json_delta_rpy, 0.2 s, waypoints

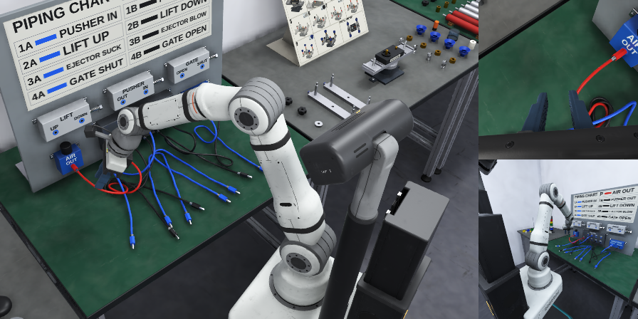R 630 124 133, 36 34 -87, 69 -72 1, 28. Base. Camera -219 809 1222, 37 -62 -69, -83 -55 4

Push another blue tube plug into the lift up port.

{"arm": {"position": {"x": -24.2, "y": 5.6, "z": -2.2}, "rotation": {"roll": 0.0, "pitch": 0.3, "yaw": 18.0}}, "base": {"forward": -0.1, "left": 0.0, "turn_left": 0.0}}
